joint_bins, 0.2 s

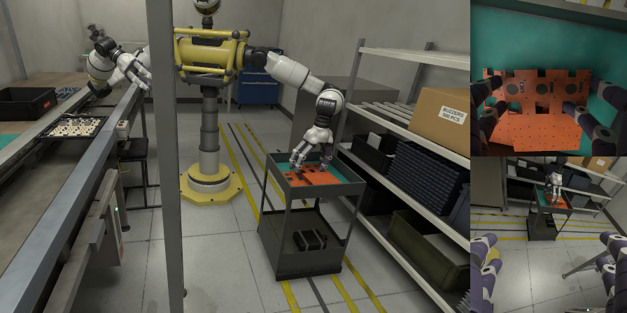R joints 48 40 -29 119 -78 79 -140, 573 -101 959, -2 84 -54, 92 22 32, 202, tips 29 -117 235, 29 116 235, -29 116 235, -29 -116 235. L joints -10 69 11 104 72 -92 -45, 505 775 603, 3 -5 -100, -58 81 -6, 172, tips 29 94 234, 29 -103 234, -29 -102 235, -29 41 237. Torso joints 479. Camera 1899 677 1287, -87 -21 -44, -26 96 5

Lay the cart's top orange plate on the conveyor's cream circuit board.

128 128 128 128 128 128 128 255 128 128 128 128 128 128 128 128 128 128 128 128 128 129 129 128 129 127 128 198 128 128 128 128 128 128 128 128 128 128 128 128 128
